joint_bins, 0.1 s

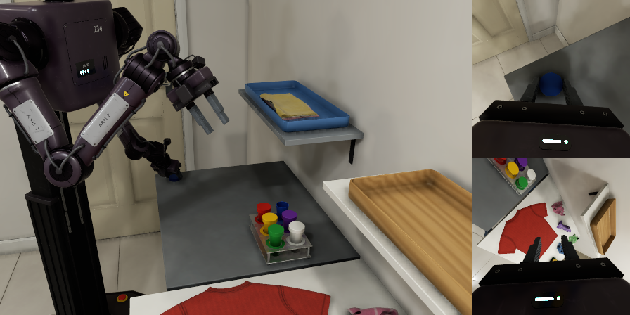R joints 27 3 -26 119 -2 -109 -64, 539 -74 482, 59 2 -81, 81 3 59, 40. L joints -47 11 -8 93 52 -44 68, 94 426 19, -4 62 -79, 100 5 0, 48. Torso joints 926. Base. Camera 917 -860 797, -35 84 -42, 92 38 -1

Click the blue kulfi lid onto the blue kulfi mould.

128 128 128 128 128 128 128 94 125 130 127 135 130 127 124 98 128 128 128 128
